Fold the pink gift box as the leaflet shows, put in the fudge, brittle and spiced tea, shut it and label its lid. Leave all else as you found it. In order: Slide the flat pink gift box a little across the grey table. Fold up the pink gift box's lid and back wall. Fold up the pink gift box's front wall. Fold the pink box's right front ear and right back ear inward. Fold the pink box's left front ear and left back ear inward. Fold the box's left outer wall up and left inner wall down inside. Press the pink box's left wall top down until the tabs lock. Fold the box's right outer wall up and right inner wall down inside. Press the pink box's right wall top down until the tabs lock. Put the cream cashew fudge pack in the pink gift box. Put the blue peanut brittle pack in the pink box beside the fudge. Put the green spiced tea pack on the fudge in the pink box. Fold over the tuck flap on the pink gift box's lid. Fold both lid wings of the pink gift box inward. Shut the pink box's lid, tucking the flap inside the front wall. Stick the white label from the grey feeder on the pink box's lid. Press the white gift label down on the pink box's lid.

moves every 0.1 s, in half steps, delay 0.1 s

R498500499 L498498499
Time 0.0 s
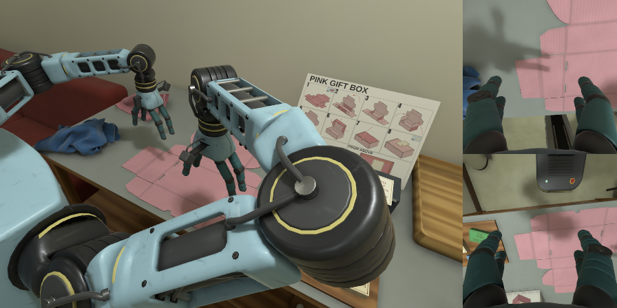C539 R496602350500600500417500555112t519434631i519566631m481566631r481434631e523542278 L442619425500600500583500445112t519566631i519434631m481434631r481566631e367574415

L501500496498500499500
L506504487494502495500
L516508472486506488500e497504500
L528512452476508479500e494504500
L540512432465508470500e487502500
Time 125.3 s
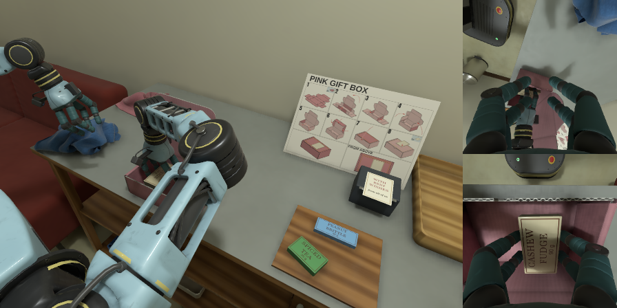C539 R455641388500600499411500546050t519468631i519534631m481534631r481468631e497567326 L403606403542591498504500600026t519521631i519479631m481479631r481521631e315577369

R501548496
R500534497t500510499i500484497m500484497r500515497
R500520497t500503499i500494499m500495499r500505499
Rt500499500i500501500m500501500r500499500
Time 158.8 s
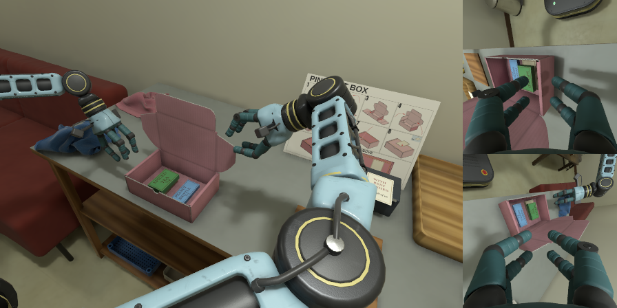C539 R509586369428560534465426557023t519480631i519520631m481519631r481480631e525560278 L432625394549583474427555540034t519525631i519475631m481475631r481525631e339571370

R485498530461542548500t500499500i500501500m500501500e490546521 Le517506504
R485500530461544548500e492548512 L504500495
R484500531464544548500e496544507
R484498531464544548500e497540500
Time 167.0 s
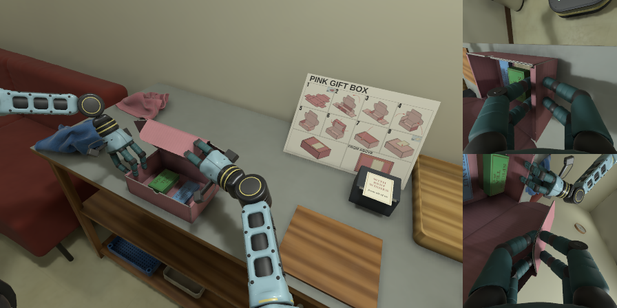C539 R482603376434513574461410481000t519491631i519508630m481507630r481491632e520600260 L435637392549584475426555538007t519511629i519488630m481488630r481511630e342575370

R503482503463496531500t500488500i500514501m500512500r500487499
R500490500481498516500t500490500i500516501m500514500r500490499
Ri500514501m500511500r500494499
Ri500509500m500504501
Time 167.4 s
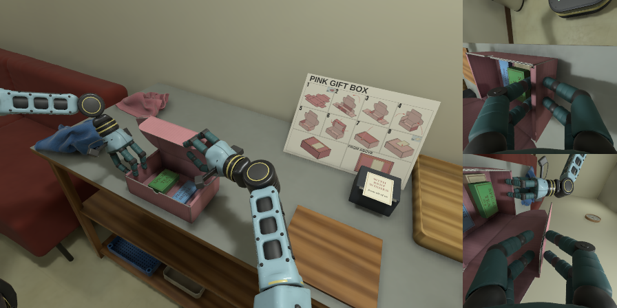C539 R483600377430516569479402501024t519481631i519521631m481518630r481480631e521598262 L435637392549584475426555538007t519511629i519488630m481488630r481511630e342575370

Ri500501500
R498498499i500497500
hold
R500492500489500509500i500496500
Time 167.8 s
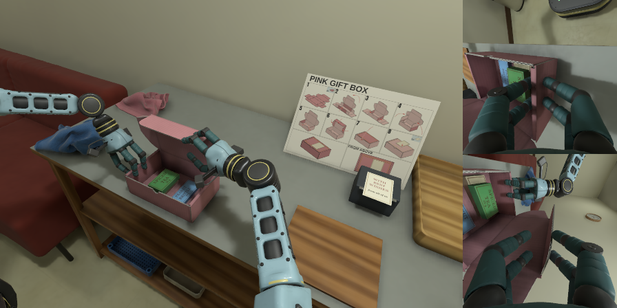C539 R483600377430516569479402501029t519480631i519525631m481521631r481480631e521598262 L435637392549583475426555538007t519511629i519488630m481488630r481511630e342575370

R500484503469498526500
R502480504464498533500i500497500e505480522 Lt500493497i500515493m500516493r500485493
R500486503476498522500i500499500 Lt500501500i500499500m500499500r500499500
Lt500502500i500498500m500498500r500502500
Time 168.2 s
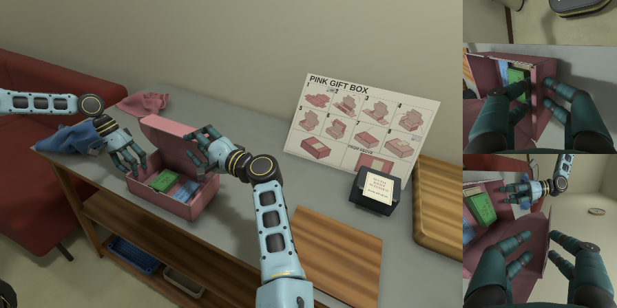C539 R483598378427516566493402516026t519480631i519522631m481520631r481480631e522595265 L435637392549583475426555538008t519512629i519488630m481487630r481512630e342575370

Ri500498500 Lt500504500i500496500m500496500r500504500
Lt500510501i500491500m500491500r500511500
Ri500499500 Lt500513501i500489500m500489500r500513500
Lt500509501i500492500m500492500r500509500
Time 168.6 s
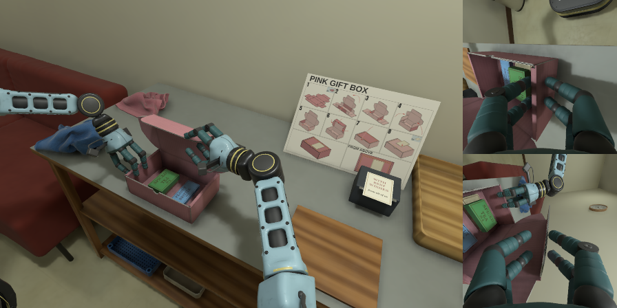C539 R483597378426516565494402518024t519480631i519520631m481520631r481480631e522595265 L435637392549583474426556538022t519519630i519481631m481481631r481519631e342575370

Lr500504500
Li500499500m500499500
hold
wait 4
R514498483499500502500t500498500i500502500m500502500r500498500
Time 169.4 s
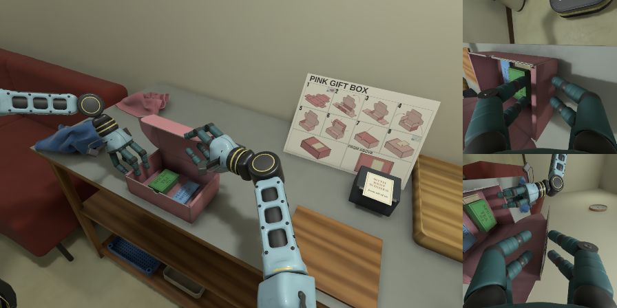C539 R483597378426516565494402518024t519480631i519520631m481520631r481480631e522595265 L435637392550583474426556538034t519525631i519475631m481475631r481525631e342575370

R542494460496500502500
R566488438495500503500 L500484497
R577482429 L500456497
R568482442504496493500 L486434504t500498500i500502500m500503500r500497500
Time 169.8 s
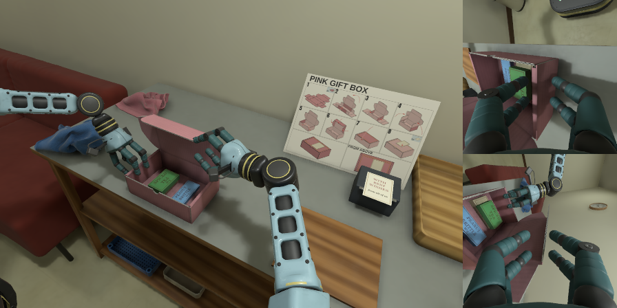C539 R493596369426517565496402521028t519478631i519522631m481522631r481478631e524593256 L435634392550583474426556538034t519525631i519475631m481475631r481525631e341574370

R550486466515490473500 L463428516t500492498i500512497m500513497r500487497
R531494492526484457500e505484515 L441434529503502500500t500498499i500504499m500504499r500496499
R520502507533480446500 L433440538508506497500t500491498i500514496m500514496r500486496
R515504513535478441500 L443448538522516493500t500502502i500496502m500496502r500504502
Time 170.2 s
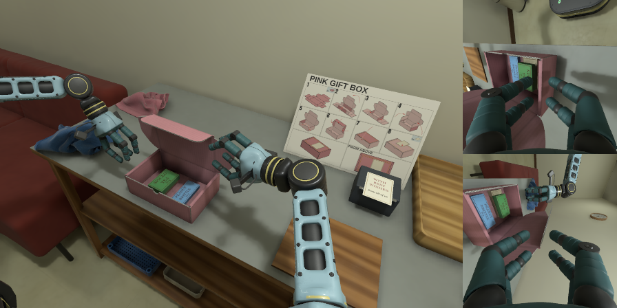C539 R501595365426525562473404506028t519478631i519522631m481522631r481478631e525590256 L427622396550583476427556540021t519520629i519483629m481483629r481517629e335570369

R514504515536478439500 L467452535539530488500m500495502r500505502
R514504512536480439500 L487456531554540486500e478482492
R514506512536480439500 L497458531561544484500
R514506512536480439500 L498460533562544482500
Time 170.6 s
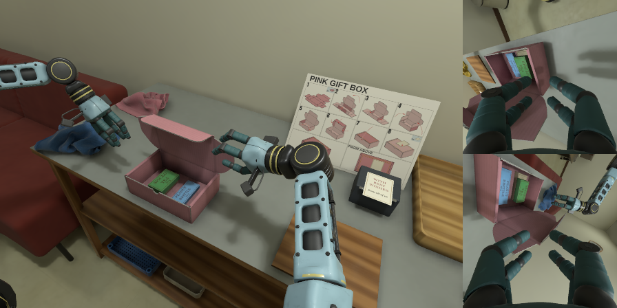C539 R504596368430540559439423480028t519478631i519522631m481522631r481478631e525588261 L423614403554584489444545570027t519522631i519479631m481479631r481521631e329567367

R514506515536480439500 L497460531562546482500
R512506513536480439500 L497460531562546480500
R512506513538480438500e503488505 L497460531562544480500
R512506510538478438500 L497460531562544480500
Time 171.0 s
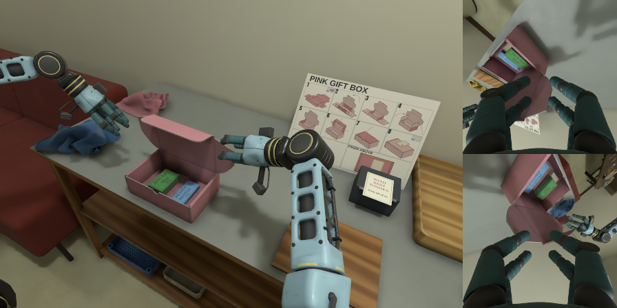C539 R506598371440552561420459456028t519478631i519522631m481522631r481478631e525587263 L423607410563577504473517595028t519522632i519478631m481478631r481521631e325567365

R514506512536480439500 L497460531562544482500
R514506512536480439500 L498462533562544482500
R514506512536480439500 L498462533564544481500e488508492
R514508512536478439500 L508478525554538483500e498510499
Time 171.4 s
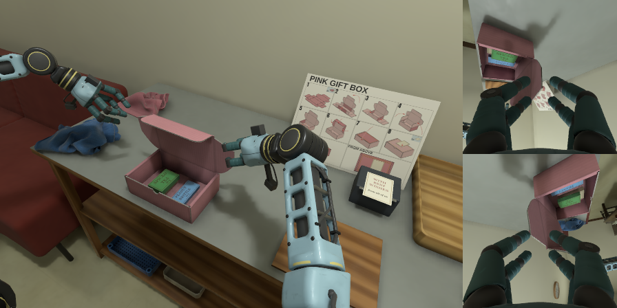C539 R509600373453558567420504440028t519478631i519522631m481522631r481478631e526586262 L423599416574566513501480598028t519522632i519478631m481478631r481521631e321568363

R514508512538478440500 L526504509539526488500e507510504
R511506509530484452500 L533520499521514494500e516512509
R507502504518492473500 L524516494510506498500
R501500498506498490500 L510506495
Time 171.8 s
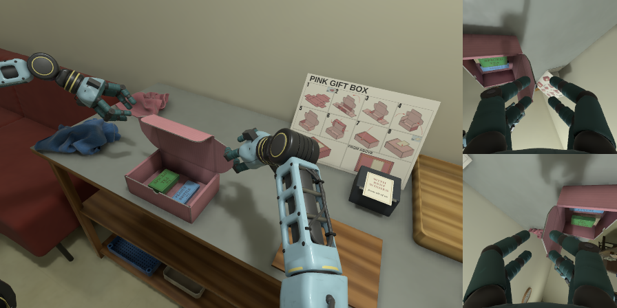C539 R512601375463558573433538436028t519478631i519522631m481522631r481478631e526586261 L428601418579559514512463592028t519522632i519478631m481478631r481522631e323570364

L500500497501500498500
hold
R498498499500500500500 L498500499
hold
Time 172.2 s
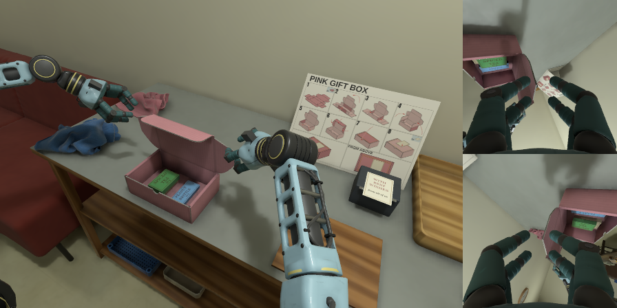C539 R512601375464558573434539436028t519478631i519522631m481522631r481478631e526586260 L428601418580558514511462592028t519522632i519478631m481478631r481522631e323570364

hold
R490512505499500502500t500504500i500496500m500496500r500504500 L512510495497500500500t500496500i500504500m500504500r500497500
R480526514t500504499i500494499m500493498r500506499 L528520492496500502500t500495498i500507498m500506498r500494498
R472536521t500504500i500496500m500495500r500504500 L538532490t500495500i500504500m500504500r500495500
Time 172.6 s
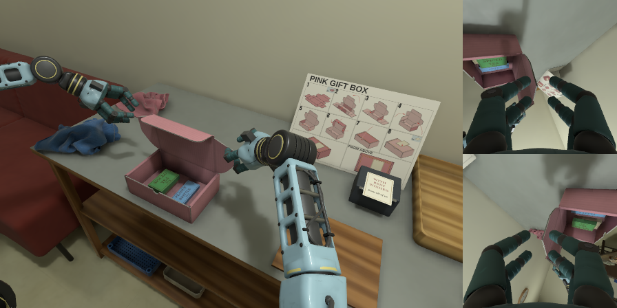C539 R510603377464558573434539436023t519480631i519519631m481519631r481481631e526587262 L430603417580559513512463592022t519519631i519481631m481481631r481519631e325571364

R469536521t500504500i500496500m500495500r500504500 L542538488t500495500i500504500m500504500r500496500
R469534518i500497501r500503501 L539536486i500503501m500503501r500497501
R473528513t500504500i500496500m500496500r500504500 L533530486500500500500t500495500i500504500m500504500r500496500
R481518507t500504500i500496500m500495500r500504500 L519518490t500495500i500504500m500504500r500496500
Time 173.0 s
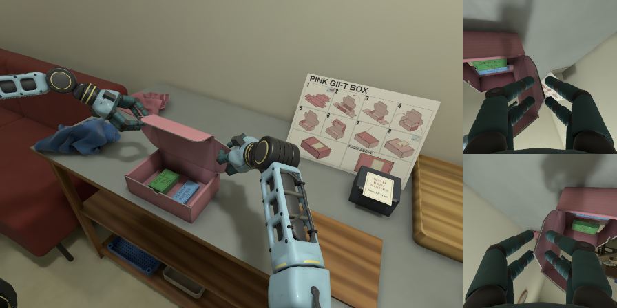C539 R505610381464558573433538436015t519484631i519515631m481515631r481485631e524590265 L438609415579559513512464593013t519514631i519485631m481485631r481515631e329573366

Rt500504500i500495500m500495500r500505500 L508508494t500495500i500505500m500505500r500495500
Rt500504500i500496500m500495500r500504500 Lt500495500i500504500m500504500r500496500
Rt500504500i500496500m500495500r500504500 Lt500495500i500504500m500504500r500496500
Rt500504500i500495500m500495500r500505500 Lt500494500i500505500m500505500r500495500
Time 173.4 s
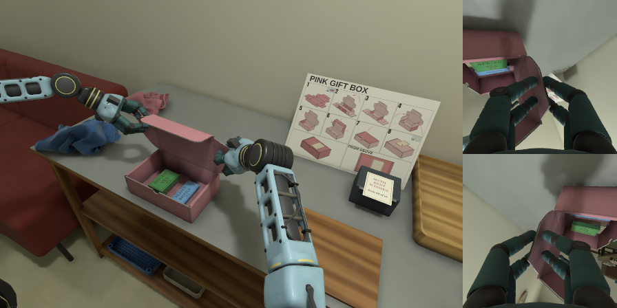C539 R504611381464558573433538436005t519489631i519511631m481509631r481489631e523591265 L439611415579560513512464593003t519508631i519490631m481490631r481510631e330574367

R498498496499504502500t500504500m500498500r500505500 L498498496497498500500t500500499i500500501
R493500489495518506500t500499500i500498500m500501500r500499500 L498500487492484501500t500497499i500503499m500503499r500497499
R487500481490534512500t500506497i500490495m500488494r500511495 L495500478484468500500t500490495i500514493m500513494r500487494
R480502477487542518500t500513493i500480489m500478488r500521488 L495500472480458499500t500483491i500524486m500522487r500478487
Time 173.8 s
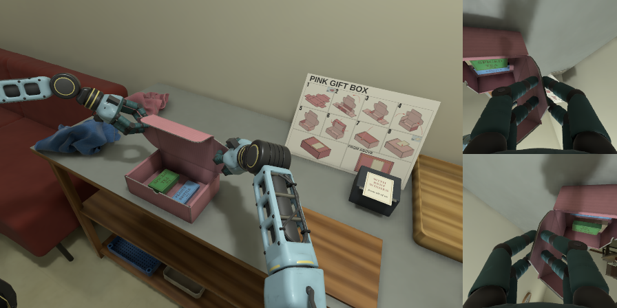C539 R503611380469559574426534442001t519490631i519508631m481508631r481491631e524590263 L438611413578561517503469595000t519507631i519491631m481492631r481508631e329572366

R477502478487546521500t500519490i500475484m500472483r500528483 L496500470480456496500t500481489i500527483m500527483r500474483
R477502480490546523500r500525484 L499502470477456493500i500526484r500476485
R475502484492548525500i500478487 L502502470477454490500m500525484r500476485
R473502485496546526500 L505502470476454488500
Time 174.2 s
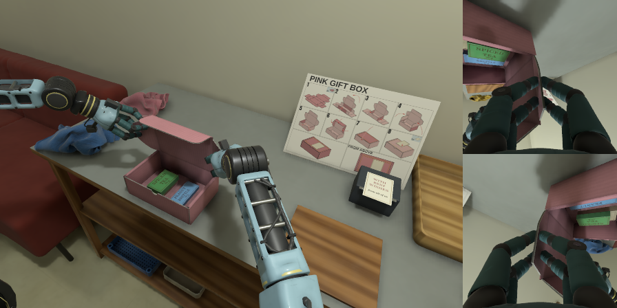C539 R500611376483561577408519465000t519492630i519505629m481507630r481494630e525591260 L438611409573562530476482595000t519505630i519492630m481493630r481506630e326571365

R471502488498546527500r500524485 L508502470478456486500t500483491
R471502491501546530500e490520505 L511502472479456482500
R470502495504546530500 L513502472480456480500
R469502497508544531500 L516502475481456476500
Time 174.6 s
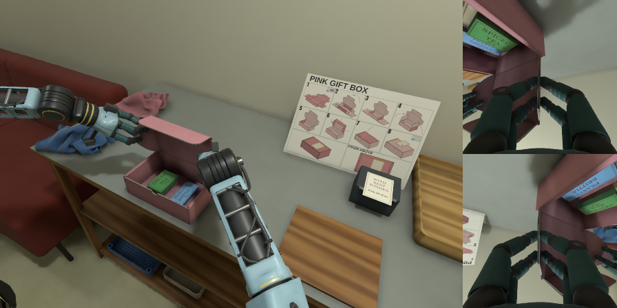C539 R495612375496560580400503493000t519493629i519506630m481507631r481494630e523594260 L439612404568560542449498586000t519505630i519492630m481493630r481506630e327574365

R470502501511544530500t500516492i500477486m500472482r500523486 L518502476482458474500e520528504
R469502502514544530500 L520502477485458471500e523532504
R470504504516542527500 L518504479489460472500i500527484m500527483r500478487
R475510495524526512500 L510512477504474474500
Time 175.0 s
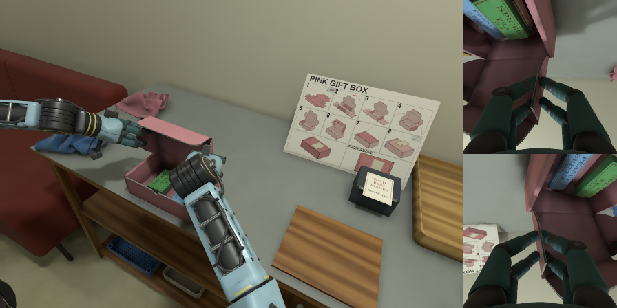C539 R490612375509554584403484520000t519494629i519506630m481507631r481495629e518602262 L442612401564554555429515568000t519504630i519491631m481492631r481505629e330580366

R482518484531510498500 L498520475520490477500
R484528473540500484500t500514493i500475484m500471481r500522487 L489528470535500477500t500485492i500528482m500528482r500479488
R482534469545498478500 L486536467544502477500
R481540470549498476500 L485542469548502475500
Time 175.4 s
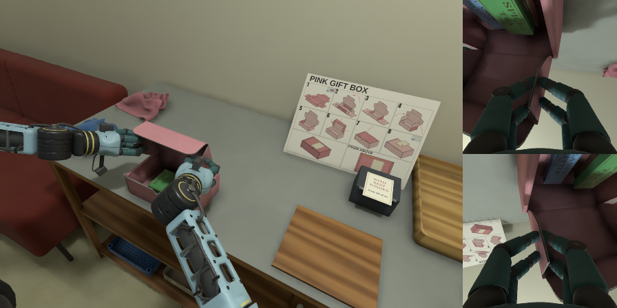C539 R488616372515533593403486521000t519494629i519507630m481508631r481495629e514609253 L441616396568533565428514568000t519504629i519491631m481492631r481504629e328589361

R484544473551498475500 L486546470549502474500
R484546476551498475500 L488550474548502475500e498564462
R485546477548500475500t500511495i500479488m500476486r500517491 L488550477546502477500e509558468
R489538482531500482500t500504498i500492496m500490495r500507497 L494536482533502483500
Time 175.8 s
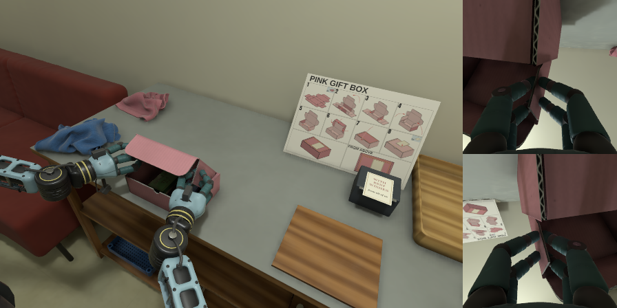C539 R485623368518501598402495518000t519494629i519507630m481508631r481495629e500621241 L439623392571502570430505571000t519504629i519491631m481492631r481504629e326600355

R492524491516498490500t500499500i500501500m500501500r500499500 L498522487
Rt500497500i500503500m500503500r500497500 L500508494
R498504499501500498500t500495501i500504500m500505500r500496500 Lt500486493i500529481m500529481r500480488
Rt500489501i500511499m500511499r500490500
